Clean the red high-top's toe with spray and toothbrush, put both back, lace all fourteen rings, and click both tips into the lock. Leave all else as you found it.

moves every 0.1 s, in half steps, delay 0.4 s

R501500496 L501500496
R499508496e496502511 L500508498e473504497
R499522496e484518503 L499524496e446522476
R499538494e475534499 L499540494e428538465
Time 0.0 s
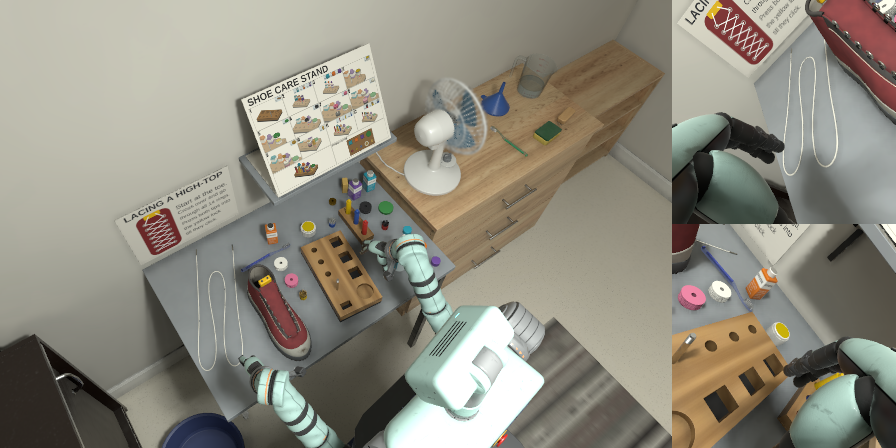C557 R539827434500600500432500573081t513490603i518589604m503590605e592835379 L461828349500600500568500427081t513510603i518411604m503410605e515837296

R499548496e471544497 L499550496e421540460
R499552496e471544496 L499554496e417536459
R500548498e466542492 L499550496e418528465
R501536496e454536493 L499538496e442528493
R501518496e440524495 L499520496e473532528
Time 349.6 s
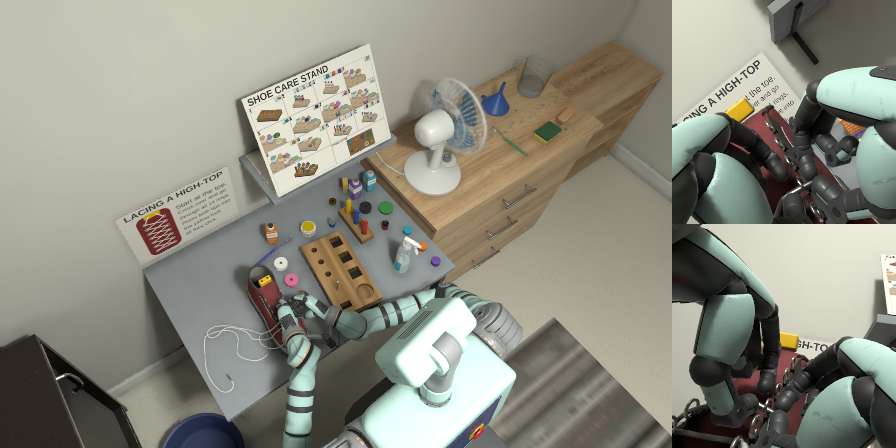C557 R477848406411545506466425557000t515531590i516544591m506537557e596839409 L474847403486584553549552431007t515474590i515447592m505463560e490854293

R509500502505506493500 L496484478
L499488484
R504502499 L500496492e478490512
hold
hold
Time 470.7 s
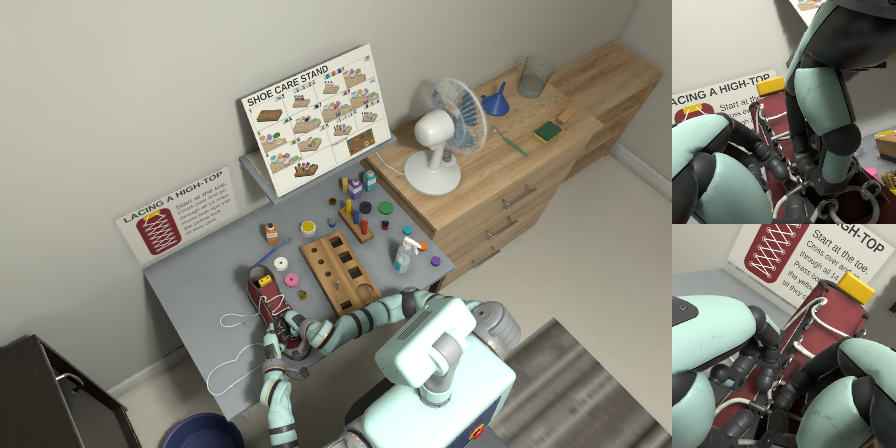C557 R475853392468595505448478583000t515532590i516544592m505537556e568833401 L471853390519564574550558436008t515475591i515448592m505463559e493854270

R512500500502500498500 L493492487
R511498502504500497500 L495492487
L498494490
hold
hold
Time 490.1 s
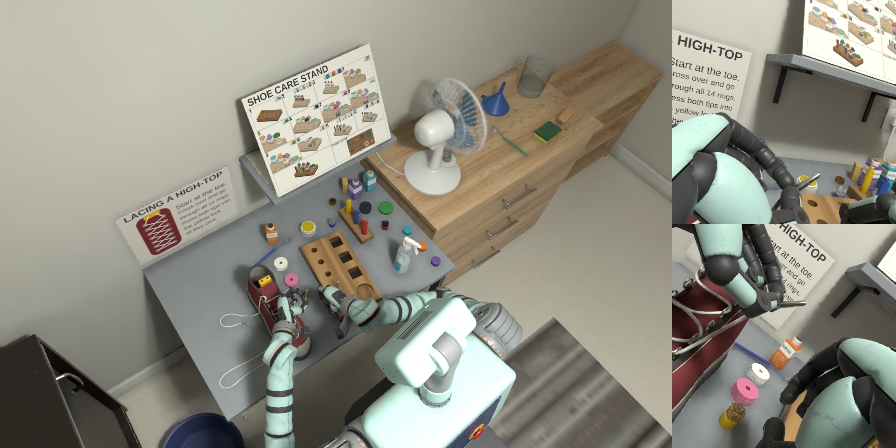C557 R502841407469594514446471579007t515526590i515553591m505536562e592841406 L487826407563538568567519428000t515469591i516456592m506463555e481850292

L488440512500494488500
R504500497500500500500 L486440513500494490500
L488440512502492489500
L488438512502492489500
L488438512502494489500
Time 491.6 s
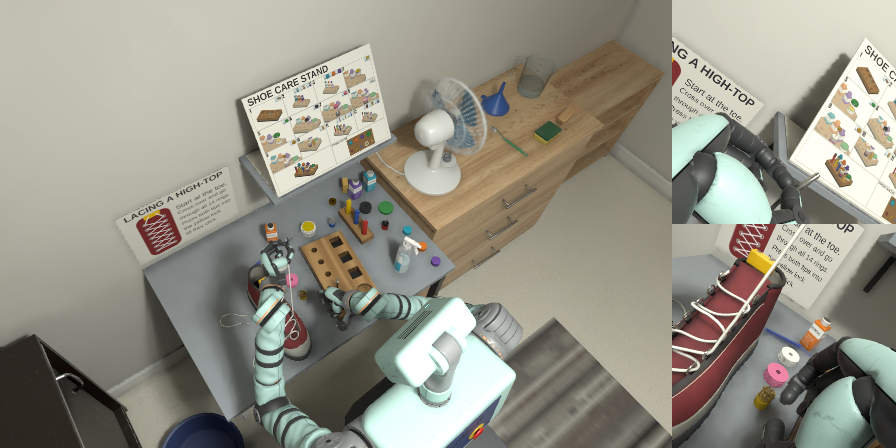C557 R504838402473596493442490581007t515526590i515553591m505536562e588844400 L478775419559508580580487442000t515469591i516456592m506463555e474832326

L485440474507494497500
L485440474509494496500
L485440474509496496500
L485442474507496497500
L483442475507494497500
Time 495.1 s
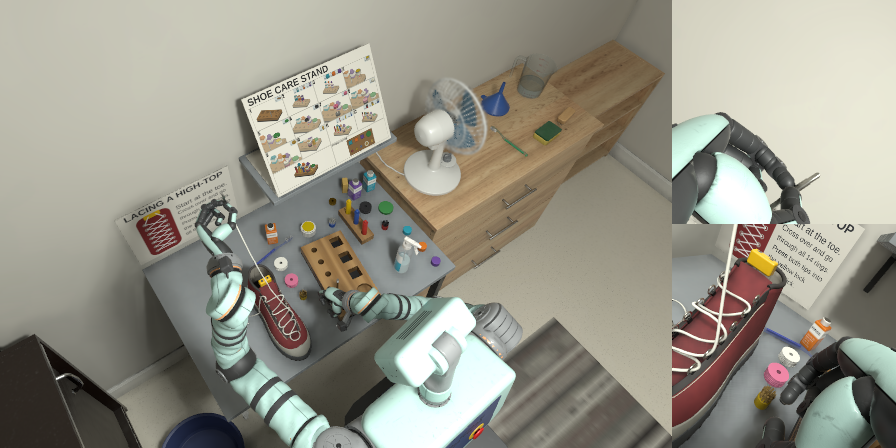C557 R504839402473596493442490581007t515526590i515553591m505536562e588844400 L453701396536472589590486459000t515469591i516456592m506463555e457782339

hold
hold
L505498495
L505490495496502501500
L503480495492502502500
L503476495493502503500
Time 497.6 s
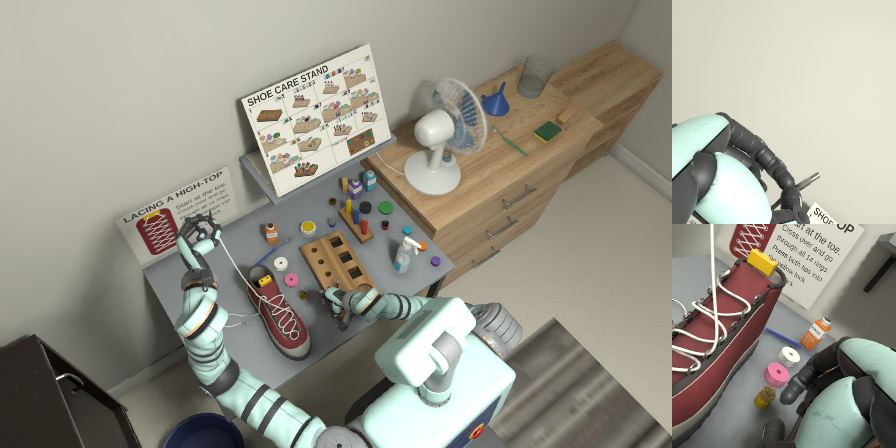C557 R504838401473596493442490581007t515526590i515553591m505536562e588844400 L446701384546496589589497454000t515469591i516456592m506463555e450775329

L433564450485510527500
L433564450485510525500e495526483
L435564449483510526500e498520488
L437566451483508528500e498516490
L445568456485508527500e499516494
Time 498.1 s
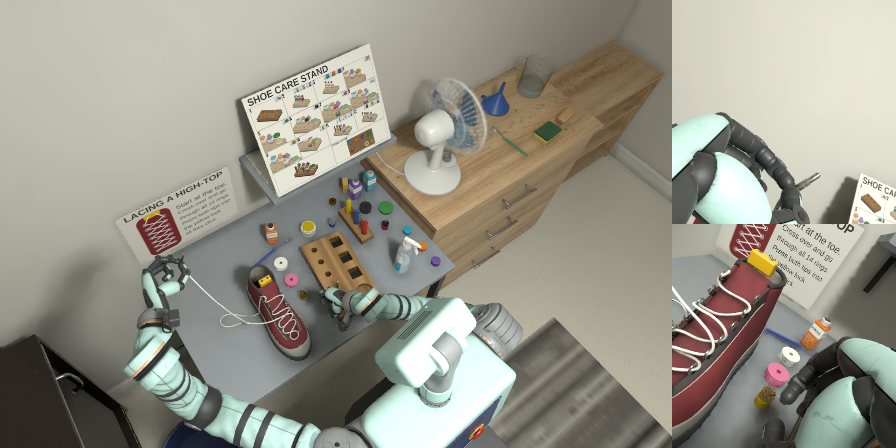C557 R504838401473596493442490581007t515526590i515553591m505536562e589844400 L432715367551524582582514445000t515468591i516456592m506463555e442780314

L452576462485508525500e502522500
L471588475485508525500e506538509
L488598488485508525500e512554518
L495604495485508525500e517560523
L499602496485508525500e521558526
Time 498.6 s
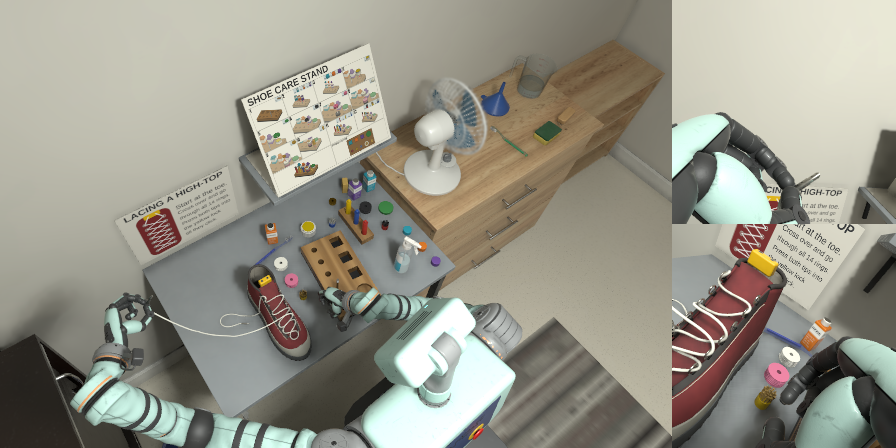C557 R504838401473596493442490581007t515526590i515553591m505536562e588844400 L413735355550548572572524435000t515468591i516456592m506463555e439786303

L513594502486508523500e525558532
L531584512488506521500e530558537
L556570528489506516500e535558544
L575556538492504514500e541556551
L582552545494504511500e546554556
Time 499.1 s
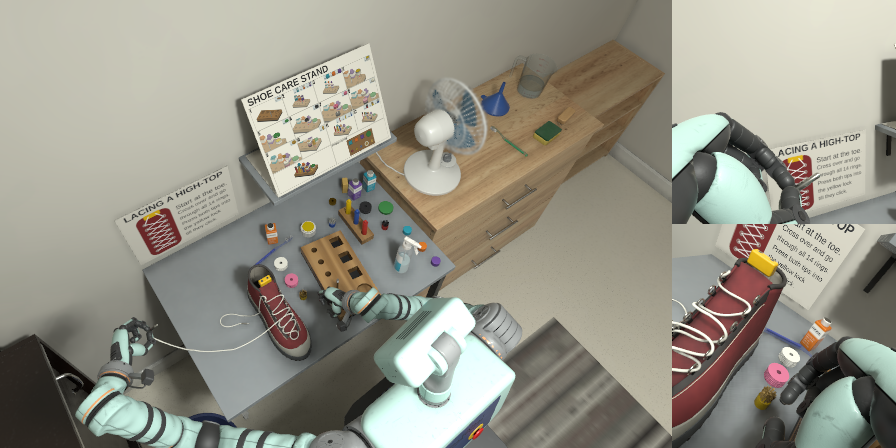C557 R503838402473596493442490581007t515526590i515553591m505536562e588844400 L409763352541569560559530425000t515468591i516456592m506463555e442802300

L580554546494504509500e553552561
L558566548e565552573
L539578554e581552582
L531584555500502500500e589548579
R499500496502500502500 L528582552e575540553
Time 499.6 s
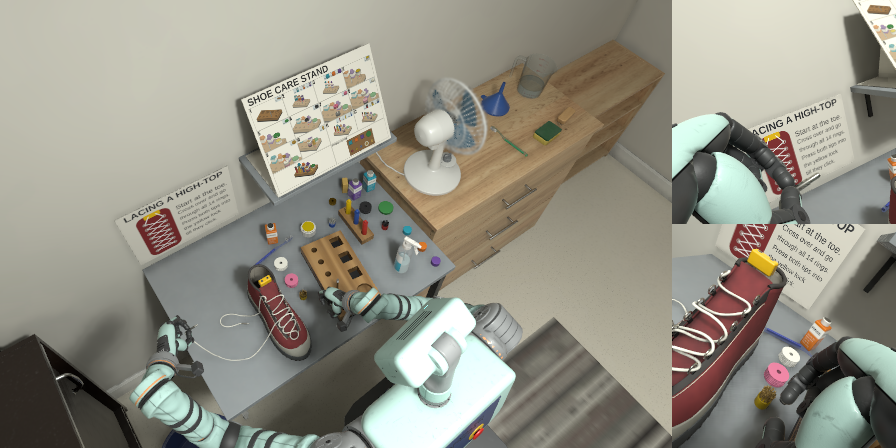C557 R504838402473596493442490581007t515526590i515553591m505536562e589844400 L426783362532579552551532420000t515469591i516456592m506463555e451820304

R487498494514498509500 L525562534e549530519
R472496491525496515500 L519540513e524518499
R466496490530496519500 L517532503e515514491
R464496491531496523500 L517532503e512514489
R466498490529496523500 L517532505e510512490
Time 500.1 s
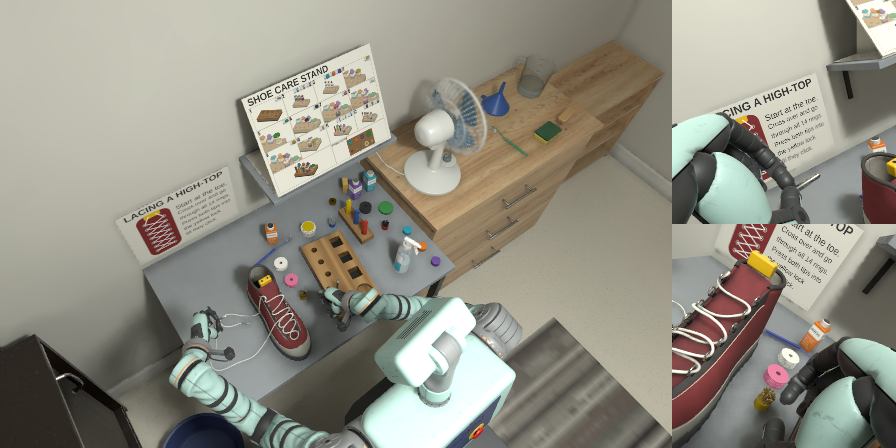C557 R503838402471596495442487581007t515526590i515553591m505536562e588844400 L436805378532580551550531419000t515469591i516456592m506463555e470836316

R466498492529496521500 L518532507e510510490
R464498493530494521500 L518532507e516508499
R464498493531494523500 L517532505500500500500e514508499
R466500494529496523500 L519534504e509508492
R466502492529496521500 L520534506e504508489
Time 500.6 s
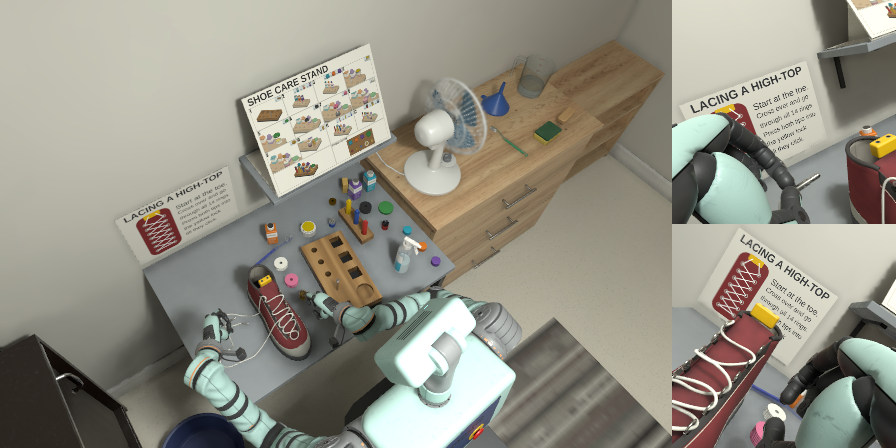C557 R492837401454586520445455571007t515526590i515553591m505536562e588840405 L440814380531580551550532419000t515469591i516456592m506463555e475843309

R464504493526496517500 L522540510e508508490
R467510496519496513500 L525550513e514508489
R469520498509498506500 L532560518e518510488
R469526498 L541568523e518512486
R471530497 L543572524e513510485
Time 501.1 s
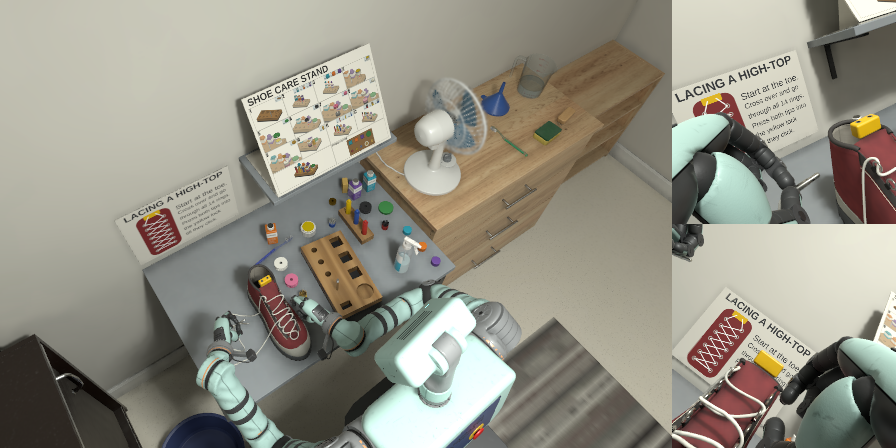C557 R481836400437567540455427551007t515526590i515553591m505536562e584836409 L445824383531580550550531419000t515469591i516456592m506463555e479847302

R473528497 L539570525e513506493
R478530504 L535552522e514502509
R488530511 L532530516e501498516
R500524502 L523514512e486494513
R510518490 L513508506e480492514
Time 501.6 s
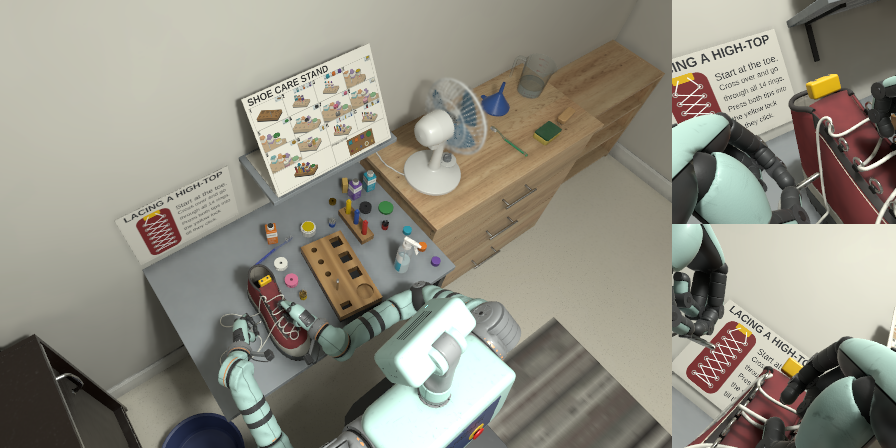C557 R471842401434561544458422546007t515526590i515553591m505536562e577834407 L454842389531580550550531419000t515469591i516456592m506463555e486852293

R513514483 L511504502e485492517
R513510483 L511504502
R509492486 L509504504
R506474487 L509504504
R504480491
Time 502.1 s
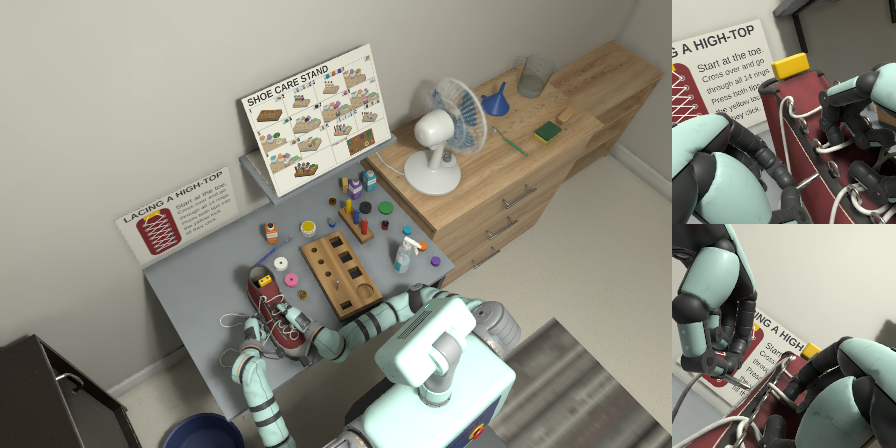C557 R469848401434561543458422546005t515527590i515553591m505536562e575835405 L460848393531580551550531419000t515469591i516456592m506463555e489853291

hold
Re488484511
R502500498
hold
hold
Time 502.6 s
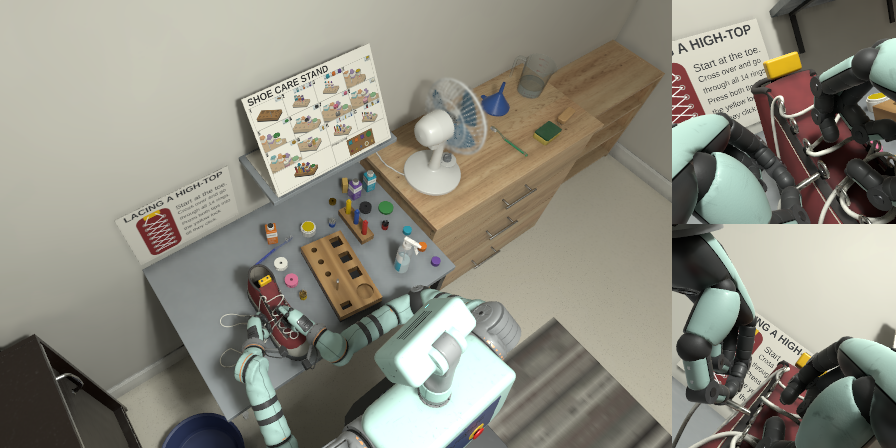C557 R470845398434562543457422546007t515526590i515553591m505536562e576836404 L461849394531580551550531419000t515469591i516456592m506463555e490854291

hold
L502500500
hold
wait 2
R505502493487502494500
R506504489473506487500
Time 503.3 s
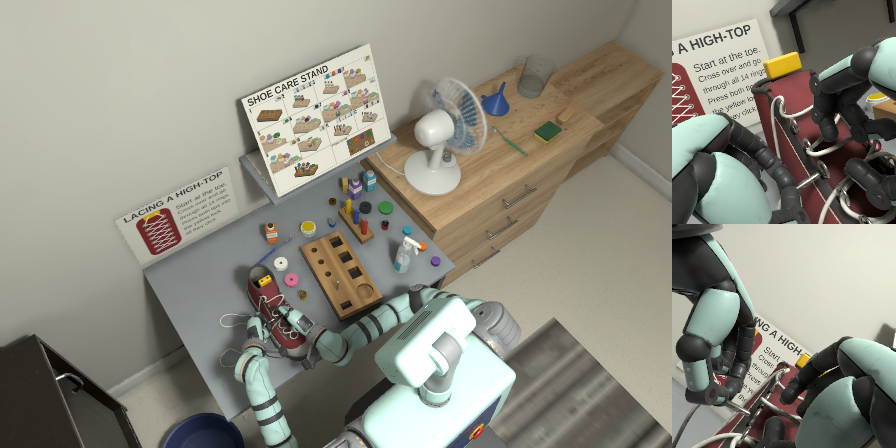C557 R470844398434562543458422546007t515526590i515553591m505536562e575835405 L461849394531580551550532419000t515469591i516456592m506463555e490854291

R506504487470506483500
R506502489471506485500
R506502487471508485500e479498488
R504506489473508485500
R502512500484504491500
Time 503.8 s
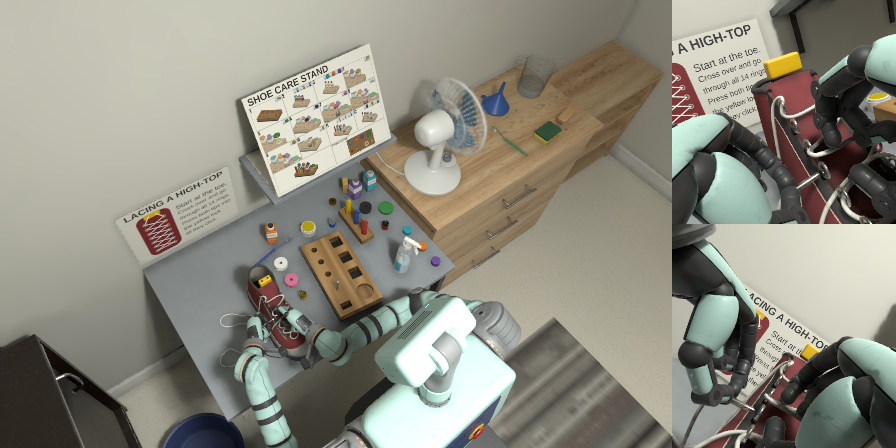C557 R471845397440571536454432557007t515526590i515553591m505536562e575837403 L461849394531580551550531419000t515469591i516456592m506463555e490854291

R500516508
R498508511
R498498509500500500500 L504500499
R496496509
R495496507
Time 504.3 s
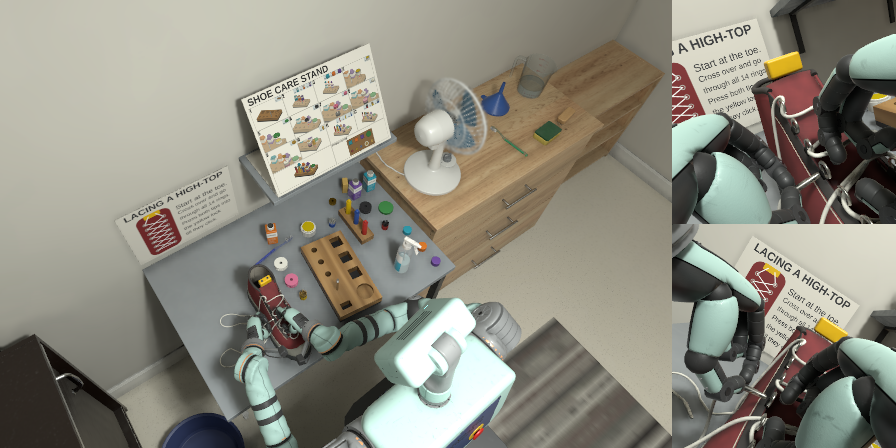C557 R471848395450584522451452572007t515526590i515553591m505536562e573839397 L461849394531580551550531419000t515469591i516456592m506463555e490854291

R498498502509498504500
R502500500516496509500
R502502502518494511500
R502504502518494509500
R504502499511498506500e493482518
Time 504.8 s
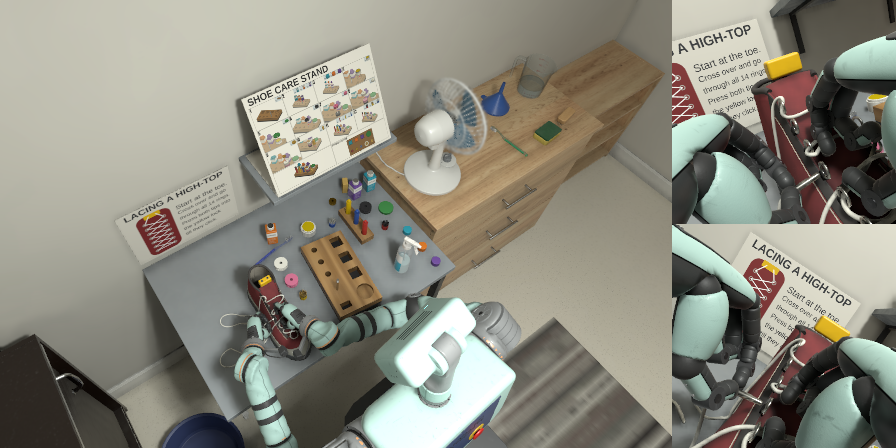C557 R469847398450583523451451572007t515526590i515553591m505536562e572838399 L461849394531580551550532419000t515469591i516456592m506463555e490854291

hold
hold
hold
hold
hold
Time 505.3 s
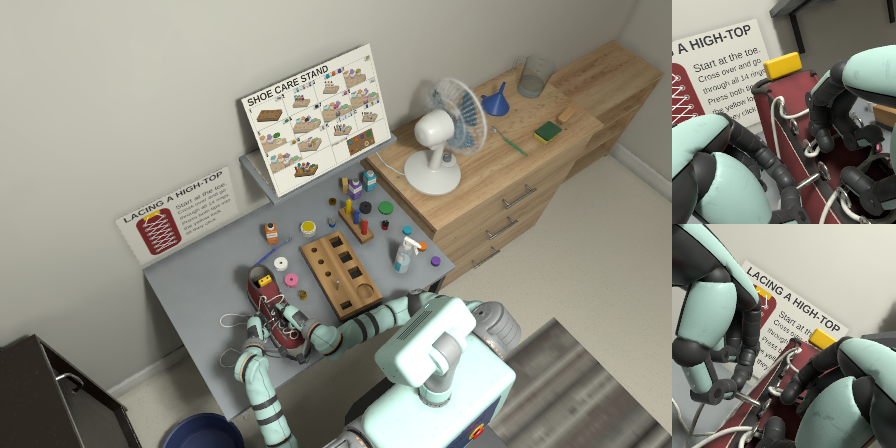C557 R469847399443576532453438563007t515526590i515553591m505536562e574837402 L461849395531580551550532419000t515469591i516456592m506463555e490854291

hold
R502502500
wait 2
R504500497
hold
L504500499503496504500
L506498499507492505500e494496509
L510498500
L513498504e480492514
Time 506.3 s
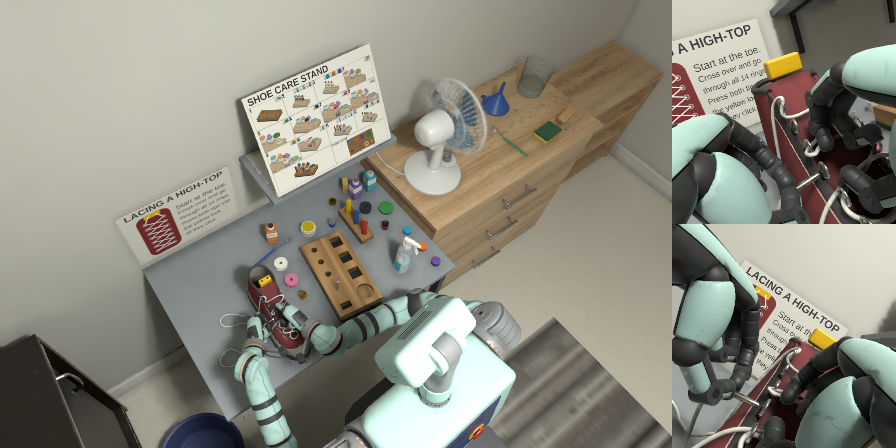C557 R469847399443576532453438563007t515526590i515553591m505536562e574836402 L461849394531580551550531419000t515469591i516456592m506463555e490854291

L513498506
L513498504
L513498504
R503500495502498500500 L515498503
L511498502
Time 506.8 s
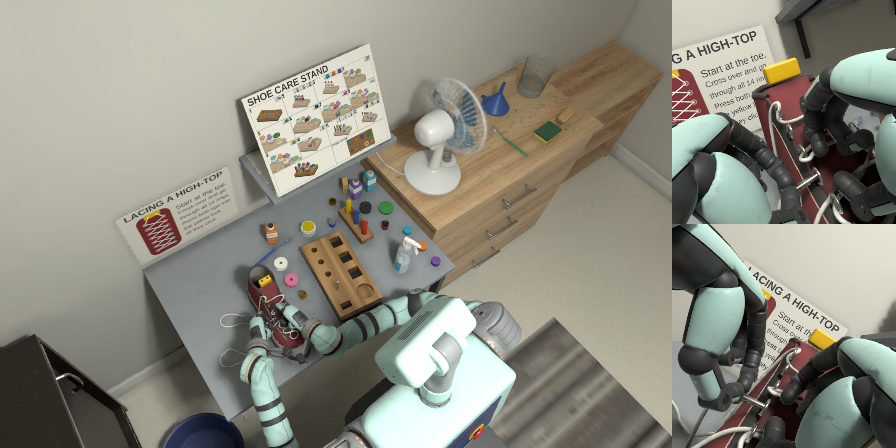C557 R469847399443576532453438563007t515526590i515553591m505536562e574836402 L463848395528579554552535422000t515469591i516456592m506463555e490854290

hold
hold
Rt500502500i500498500
Rt500504500i501495500
hold
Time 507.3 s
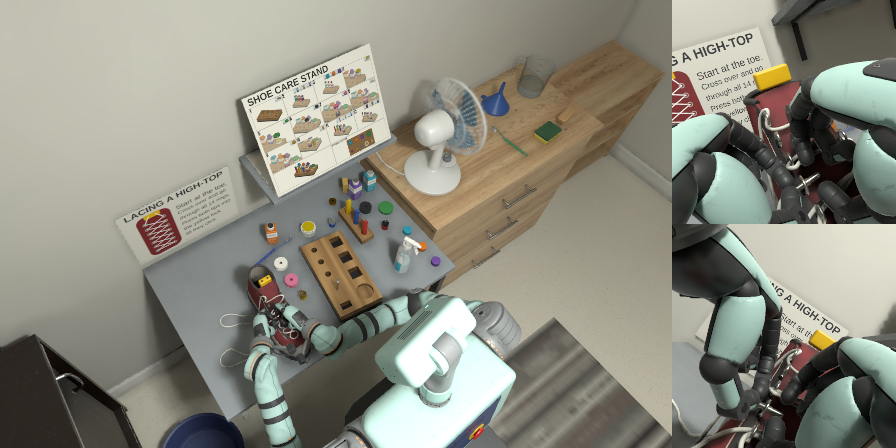C557 R469847399443576532453438562007t515526590i515553591m505536562e574836402 L465848397528579554552535422000t515469591i516456592m506463555e491854291

Rt500503500i501495500
Rt500502500i500495500
Rt500502500i500495500
Rt500503500i501495500
Rt500503500i501495499
Rt500504500i500501500
Rt500500499i500498499
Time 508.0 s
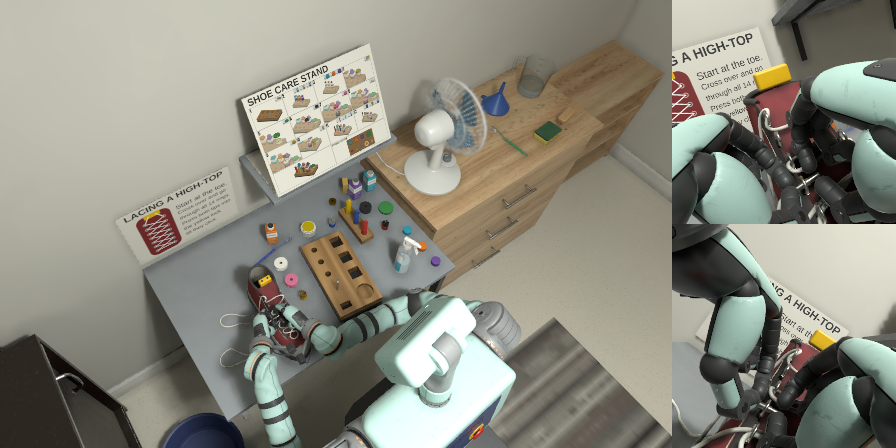C557 R469847399443576532453438562000t515530590i516547592m505536562e574836402 L465848397528579554552535422000t515469591i516456592m506463555e491854291

Rt500503498i500496497m500500499
Ri501494497m500500497
hold
Rm500500497
Rm500500497 Lt500498498i500502498m500500501
